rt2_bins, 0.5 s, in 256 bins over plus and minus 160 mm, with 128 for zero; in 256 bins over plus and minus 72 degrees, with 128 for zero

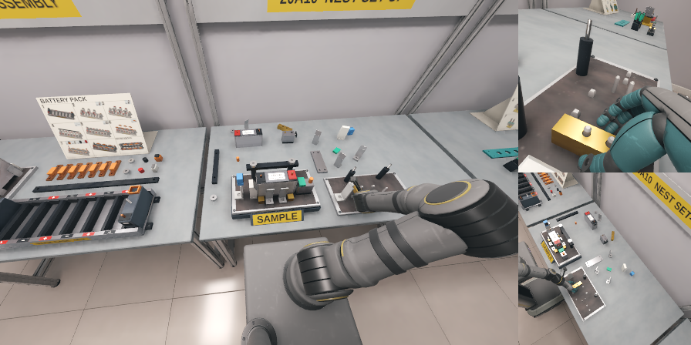R 347 -327 38, 51 -2 -86, -1 -100 1, 36, tips 13 16 105, 18 64 105, 3 64 105. Base. Head -6 53. Camera 13 150 691, 60 -6 -80, -10 -100 0

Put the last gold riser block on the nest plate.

0 128 128 156 128 128 128 140 128 130 128 128 127 129 128 127 128 128 128 128 128 128
